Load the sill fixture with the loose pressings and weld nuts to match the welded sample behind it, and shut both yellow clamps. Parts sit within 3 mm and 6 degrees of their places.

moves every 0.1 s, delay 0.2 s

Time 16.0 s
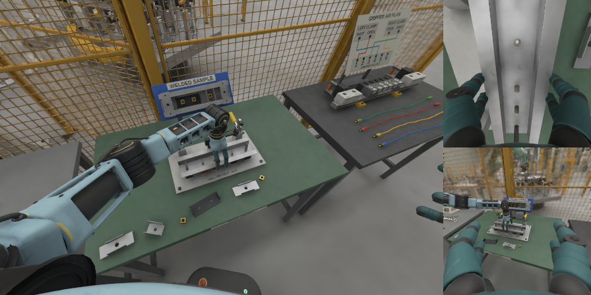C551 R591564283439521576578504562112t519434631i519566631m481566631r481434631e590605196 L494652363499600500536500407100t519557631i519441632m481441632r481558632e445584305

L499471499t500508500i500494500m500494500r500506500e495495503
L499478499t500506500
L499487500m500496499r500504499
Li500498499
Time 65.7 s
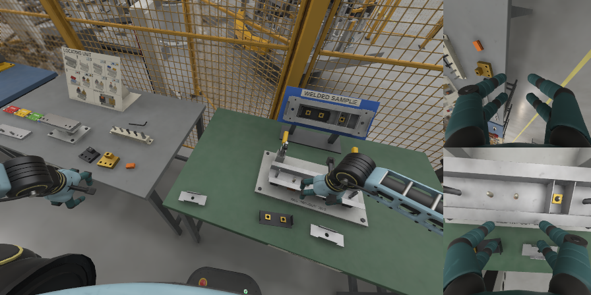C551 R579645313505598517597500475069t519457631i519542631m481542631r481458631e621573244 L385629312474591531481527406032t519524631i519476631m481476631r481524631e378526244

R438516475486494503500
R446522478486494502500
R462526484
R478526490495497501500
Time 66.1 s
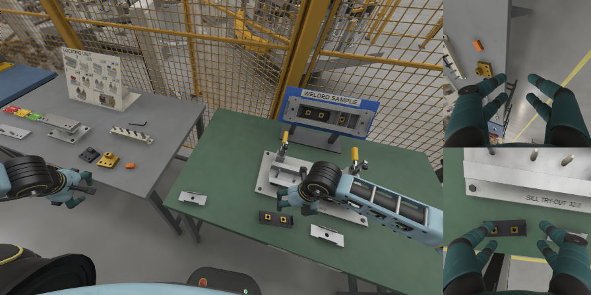C551 R558649305501600506598501482069t519457631i519542631m481542631r481457631e616580250 L385629312474592531481527406032t519524631i519476631m481476631r481524631e378526244

R491519494
R498511497
hold
hold
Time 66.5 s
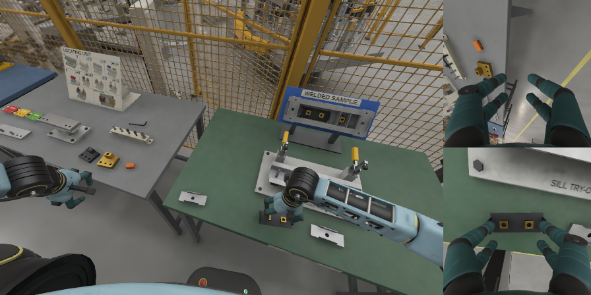C551 R550657301500600500599500485069t519457631i519542631m481542631r481457631e610587255 L385629312474592531481527406032t519524631i519476631m481476631r481524631e378526244

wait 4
R501500499
hold
hold
R501505499
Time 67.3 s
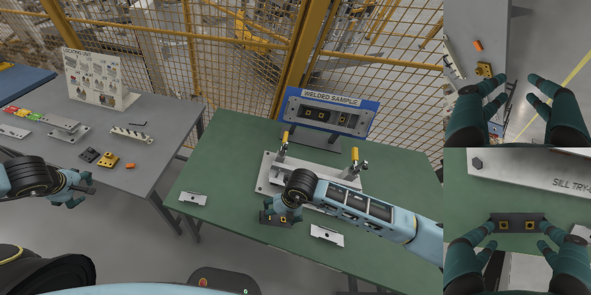C551 R550657301500600500599500485069t519457631i519542631m481542631r481457631e610587255 L385629312474592531481527406032t519524631i519476631m481476631r481524631e378526244

R501510499
R501516499
R501518499500500499500
R501518499
R500515499
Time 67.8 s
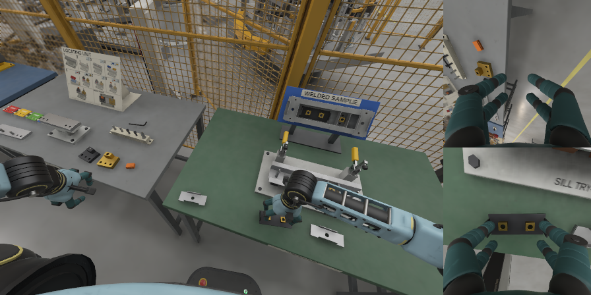C551 R550660301500600500599500485069t519457631i519542631m481542631r481457631e609588255 L385629312474592531481527406032t519524631i519476631m481476631r481524631e378526244

R500510499
hold
hold
hold
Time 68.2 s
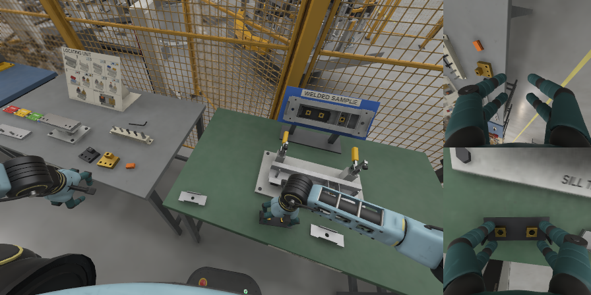C551 R550665301500600500599500485069t519457631i519542631m481542631r481457631e608590255 L385629312474592531481527406032t519524631i519476631m481476631r481524631e378526244

hold
Rt500489500i500511500m500511500r500489500
hold
Rm500510500
hold
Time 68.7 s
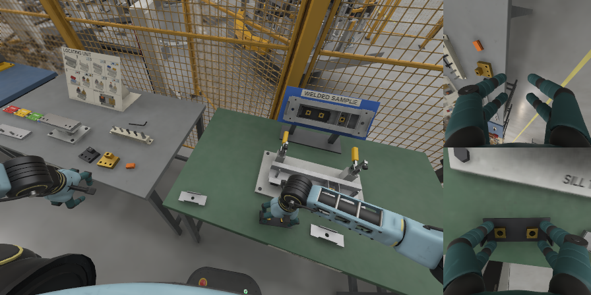C551 R550665301500600500599500485081t519451631i519548631m481548631r481451631e608590255 L385629312474592531481527406032t519524631i519476631m481476631r481524631e378526244

Rt500495499i500507499m500507499r500494499
Rt500494499i500508499m500508499
Ri500509499m500509499r500493499
Rt500493499i500510498m500510498r500492498
Rt500492499i500511498m500511498r500491498
Rt500491499i500512498m500512498r500490498
Ri500513497m500513497r500489498
Rt500490498i500514497m500514497r500488498
Rt500489498i500515497m500515497r500487498
Ri500516496m500516496r500486497
R501494499t500488497i500517496m500517496
R501484500t500487497i500518496m500518496r500485497
R504470503500501500500i500519495m500519495r500484496
R508457508500503500500t499486497i500520495m500520495r500483496
